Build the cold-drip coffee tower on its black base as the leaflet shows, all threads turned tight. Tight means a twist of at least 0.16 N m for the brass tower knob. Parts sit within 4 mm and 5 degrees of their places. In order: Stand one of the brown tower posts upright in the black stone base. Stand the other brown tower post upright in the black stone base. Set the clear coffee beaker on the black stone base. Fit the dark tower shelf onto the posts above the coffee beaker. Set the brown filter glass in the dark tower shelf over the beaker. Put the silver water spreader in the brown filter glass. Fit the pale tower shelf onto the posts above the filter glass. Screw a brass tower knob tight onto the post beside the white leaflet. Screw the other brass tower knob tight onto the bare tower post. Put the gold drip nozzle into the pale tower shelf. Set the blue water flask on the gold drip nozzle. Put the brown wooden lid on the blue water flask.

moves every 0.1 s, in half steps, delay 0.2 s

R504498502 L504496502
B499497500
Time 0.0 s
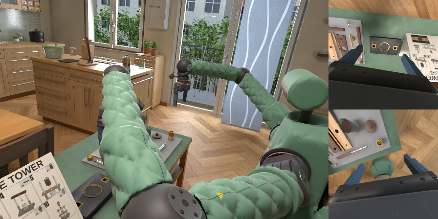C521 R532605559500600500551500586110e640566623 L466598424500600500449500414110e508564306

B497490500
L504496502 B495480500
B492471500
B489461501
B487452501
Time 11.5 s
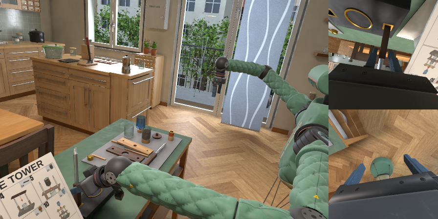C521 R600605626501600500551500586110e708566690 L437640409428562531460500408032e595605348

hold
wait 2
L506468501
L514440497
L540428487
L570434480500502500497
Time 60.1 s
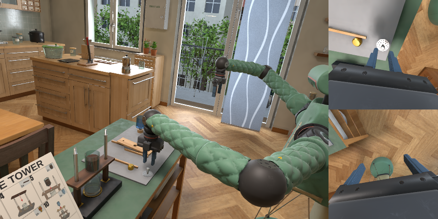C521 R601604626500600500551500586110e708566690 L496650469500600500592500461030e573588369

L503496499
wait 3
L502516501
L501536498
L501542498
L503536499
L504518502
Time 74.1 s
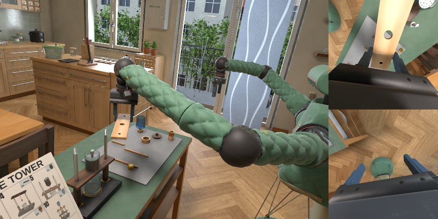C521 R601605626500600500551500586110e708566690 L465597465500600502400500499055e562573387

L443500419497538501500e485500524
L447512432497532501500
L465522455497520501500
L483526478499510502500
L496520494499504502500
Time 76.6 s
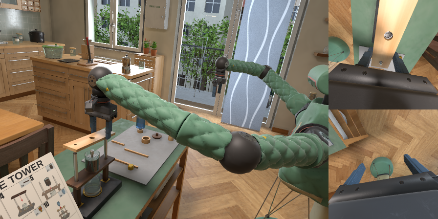C521 R601604626500600500551500586110e708566690 L450604439499600500408500540055e562577387

hold
L502494501
L504484502e493488517
L504472502
L506464502
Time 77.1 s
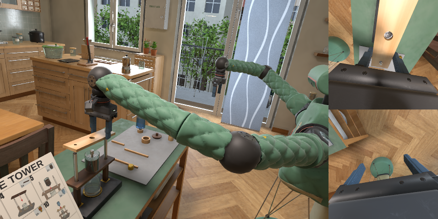C521 R600605626501600500551500586110e708566690 L449604439500600500408500540055e562577387

L508466501
L506470501
hold
L502492501
hold
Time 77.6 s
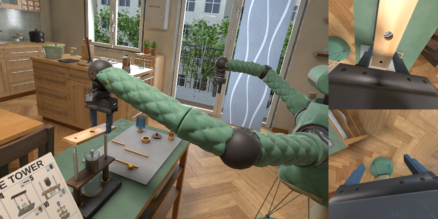C521 R601604626500600500551500586110e708566690 L450597440500600500408500540055e562574388

L504494502
hold
hold
hold
L504494502
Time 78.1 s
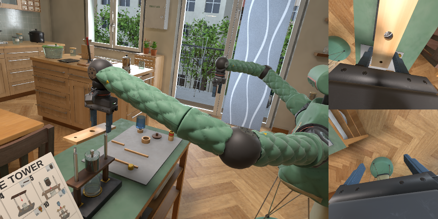C521 R601604626500600500551500586110e708566690 L450597440500600500408500540055e562574388

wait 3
L503500499508500497500
L503506499517500492500
L502512496517500492500
L501514498511500494500
L504516502
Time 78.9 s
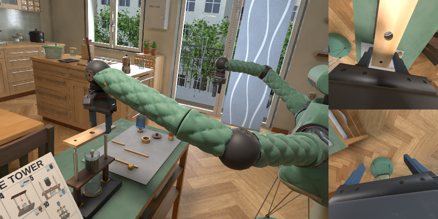C521 R601605626500600500551500586110e708566690 L450598440503600507408500540055e562575388

L504516502
L504518500
L504516502
L504508502
hold
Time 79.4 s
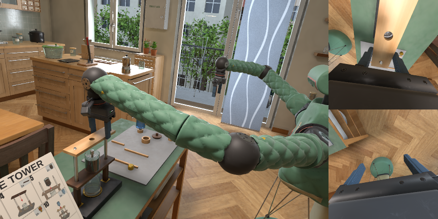C521 R601605626500600500551500586110e708566690 L450604439505599510408501540055e561578387

hold
hold
L503496499
hold
hold
L502498501
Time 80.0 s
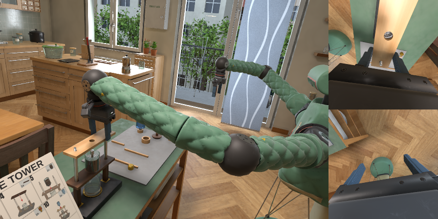C521 R601605626500600500551500586110e708566690 L450605439505599511408501540055e561579386

hold
hold
L504498502500500500515
hold
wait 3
L504494500
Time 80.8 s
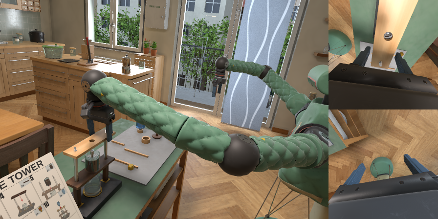C521 R601605626501600500551500586110e708566690 L449605439506599511408501540070e561579387

hold
hold
hold
L502470505500496500500e490482524
L503448514499488502500
L505442539499470502500
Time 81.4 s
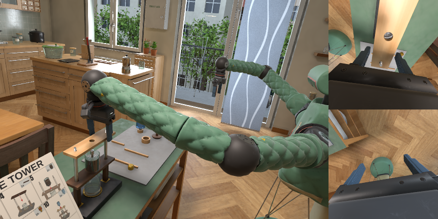C521 R601605626501600500551500586110e708566690 L450605439506599511408501540070e561579386

L506456561497450501474
L503480571497440501500
L497502568497436501500e479490539
L490524554498436499500e480494537
L488532549498436499500
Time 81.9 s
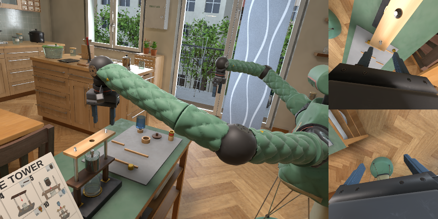C521 R601605626500600500551500586110e708566690 L450596452500599510400500503046e560574391

L483540545496436498500
L478544541496436500500
L475550537497436501500e473508547
L476556536498436499500e472508551
L476554531498438499500e471512553
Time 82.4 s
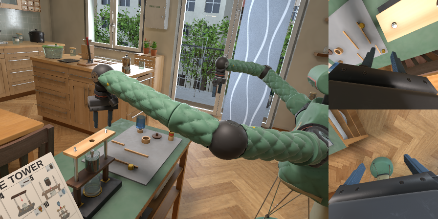C521 R601605626501600500551500586110e708566690 L444607464496600506415500447044e556574398

L475554533498438499500e472516555
L473558532498436499500e470518561
L475558533499436497500e467522567
L473556532501436498500e466522570
L476556531501436498500e468526569
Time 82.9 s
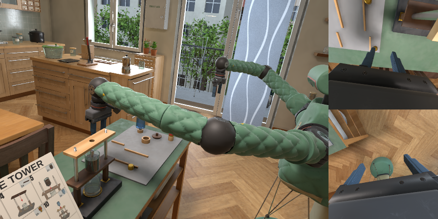C521 R601604626500600500551500586110e708566690 L437623472496600502457500410044e551576408

L476554531498436499500e471526573
L477558534499436497500e470528581
L474556535501436498500
L475556533501438498500
L478552532501440498500
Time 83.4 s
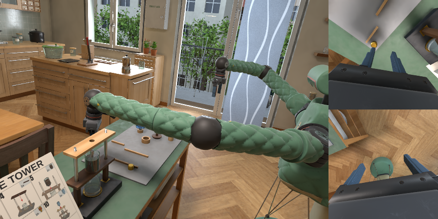C521 R601605626500600500551500586110e708566690 L430638481498600500514500401044e545581422

L479546528500446500500
L484534522500458500500
L491524516500472500500
L497508507500486500500
hold
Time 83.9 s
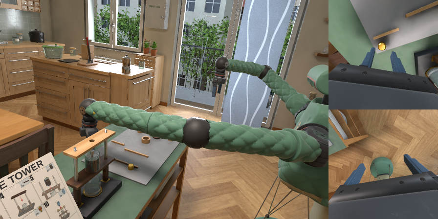C521 R601605626501600500551500586110e708566690 L424651488501600500557499418044e540588436

hold
hold
L504510500
L506524502e494520530
L504534502
L504532502
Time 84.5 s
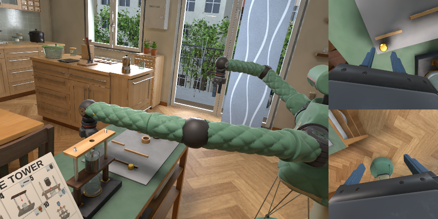C521 R601604626500600500551500586110e708566690 L423653489500600500560499420044e540590438

L504528500
L504520500
L504510500
hold
hold
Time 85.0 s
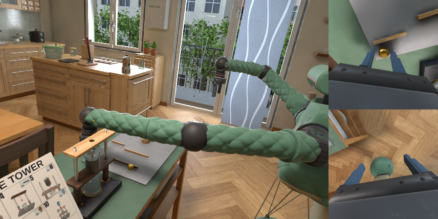C521 R601605626501600500551500586110e708566690 L423662489501600500560499420044e539593438

L504494500499500502471
hold
hold
hold
hold
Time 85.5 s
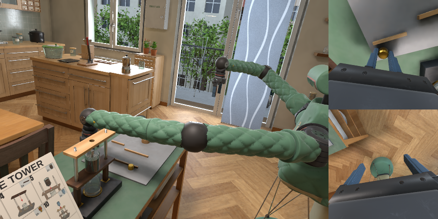C521 R601605626500600500551500586110e708566690 L423663489500600499560499420027e540594437

L504494502
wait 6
L503492499
hold
L504494500
hold
L504490500
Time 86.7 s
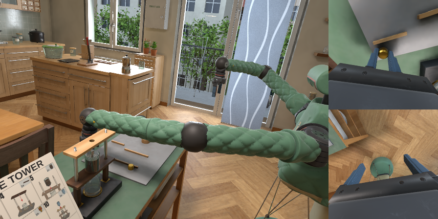C521 R601605626501600500551500586110e708566690 L423662489500600499560500420027e540593437

L504468500502496501500
L504440495502490501500
L508414475500474500500e502470512
L511402455498456499500
L514398436500444500500
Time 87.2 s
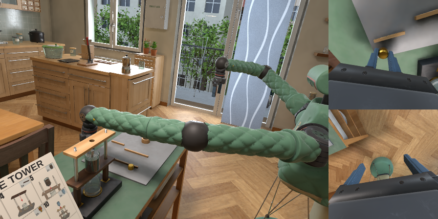C521 R600605626501600500551500586110e708566690 L423657488500600500563500422027e540591436

L516402426500440500500
L516404422500438500500e513468475
L517406425500438500500e513466479
L516406426500440500500e510468487
L517404425500440500500e509472489
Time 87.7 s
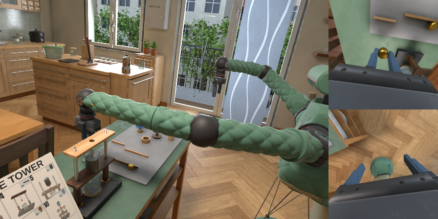C521 R601604625501600500551500586110e708566690 L426633472500600500592500460027e545579424

L517404425500440500500e509472493
L517406425500440500500e509474495
L517406425500440500500e506474501
L518408421498438499500e507474503
L520418413498436499500e508478501
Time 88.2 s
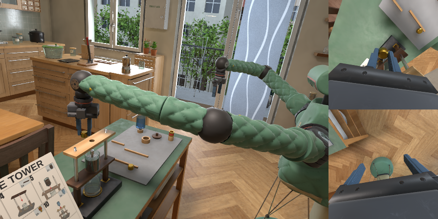C521 R601604626500600500551500586110e708566690 L429610453500600500599500513027e550570414

L521430409500436500500e509484495
L523450395500436500500e510492482
L523470390500438500500e510502476
L522494398498444499500e511510474
L519510408497452501500e507516473
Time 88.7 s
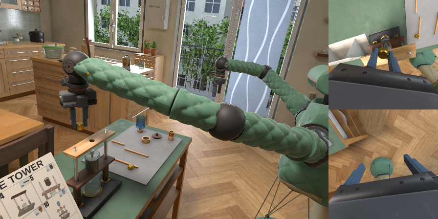C521 R601605626500600500551500586110e708566690 L433591429500600500576500565027e556563406

L515524439498468499500e503522484
L511526470500484500500e496520494
L506516492500494500500e492512509
hold
L506494502
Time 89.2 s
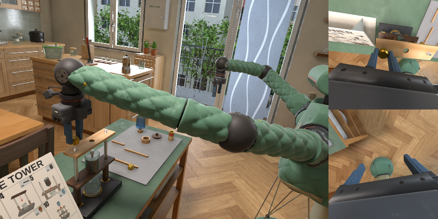C521 R601604626501600500551500586110e708566690 L436595409500600500548500588027e560566395

hold
hold
hold
L504498502
hold
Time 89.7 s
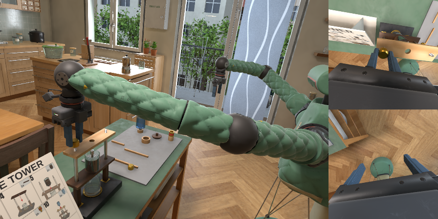C521 R601604626500600500551500586110e708566690 L437596409500600500547500588027e561566394

L506496502
hold
L504494502
hold
L504498502500496500500
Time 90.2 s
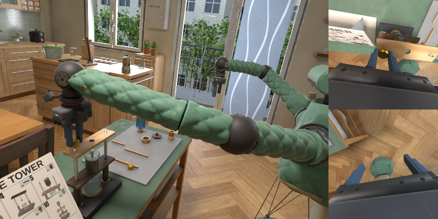C521 R601605626501600500551500586110e708566690 L437596409500600500547500588027e561567394

L506502502499490502500
L506508502499490502500
L504512500500494500500
L503510499
L504504502
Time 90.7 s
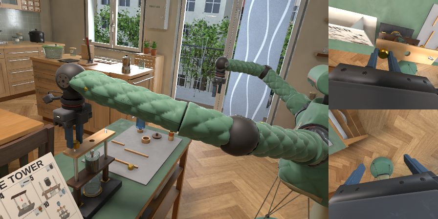C521 R601604626500600500551500586110e708566690 L437598410500600500543500590027e561567393

hold
L504496500
hold
L504496502500524500500
L504496502500566500500
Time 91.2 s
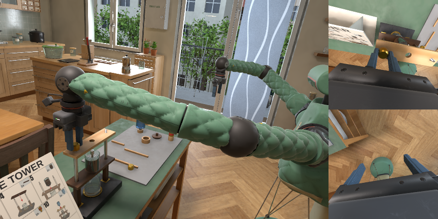C521 R601605626500600500551500586110e708566690 L437600409500600500542500591027e561568393

L504496500500600500500e487504521
L504496500500610500500
L504496500500612500500
L504496502500610500500e487506521
L504496502500612500500
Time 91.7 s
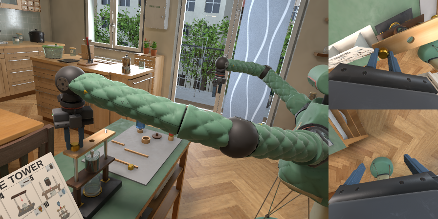C521 R601605626500600500551500586110e708566690 L437600409500600500591500542027e561569393

L504496502500610500500
L504496500500610500500e487504521
L504496500500610500500
L504496500500612500500
L504496502500610500500e487504521
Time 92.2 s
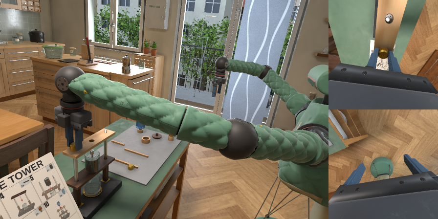C521 R601605626501600500551500586110e708566690 L437600409500600500584500446027e560570393

L504496502500612500500
L504496502500612500500
L504496502500610500500e486506522
L504496502500610500500
L504496502500610500500e489502521
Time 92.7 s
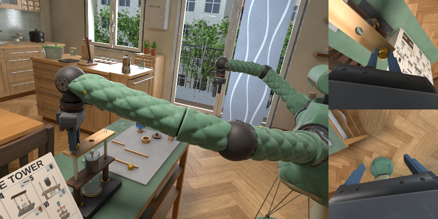C521 R601605626501600500551500586110e708566690 L437600409500600500500500400027e560571392

L504496500500610500500
L504496500500610500500
L504496500500610500500e489504521
L504496502499610502500
L504496502499612502500
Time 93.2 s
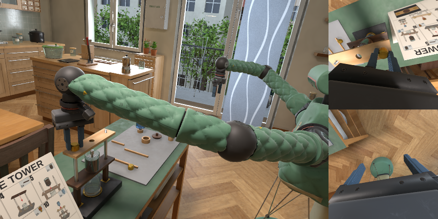C521 R601605626501600500551500586110e708566690 L437600409500600500416500445027e560572392

L504496502500612500500e487504521
L504496502500612500500
L504496502500612500500
L504496502500610500500e489504521
L504496502500612500500
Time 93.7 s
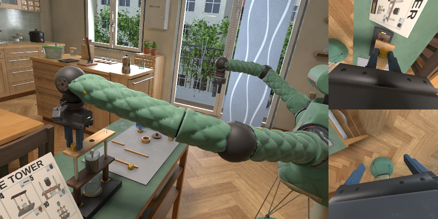C521 R601605626501600500551500586110e708566690 L437600409500600500409500541027e560572392

L504496500500610500500e490502519
L504496500500590500510
L504496500500548500507
hold
L504496502
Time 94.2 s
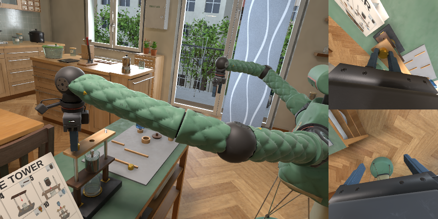C521 R601604626500600500551500586110e708566690 L437600409500600500474500597036e560572392

L504496502499474502500
L504496502499430502500e490498519
L504494500500396500500
L504494502500384500500
L506496502500382500500e487500521
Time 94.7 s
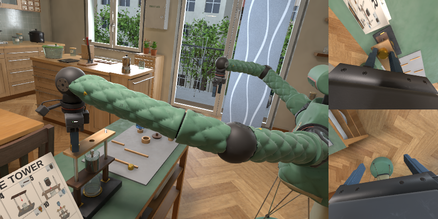C521 R601605626501600500551500586110e708566690 L436600409500600500447500585034e560572392

L504498502500382500500
L504494500500384500500e488496523
L504496500500386500500
L504494502499384502500
L504494502499384502500e487498521
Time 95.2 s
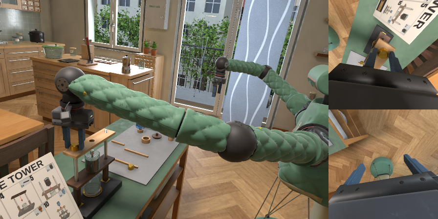C521 R601605626501600500551500586110e708566690 L437600409500600500400500496034e560572392

L504496502500382500500
L506494501500384500500e489496521
L504496500500382500500
L504494500500384500500
L504496502500382500500e490498524
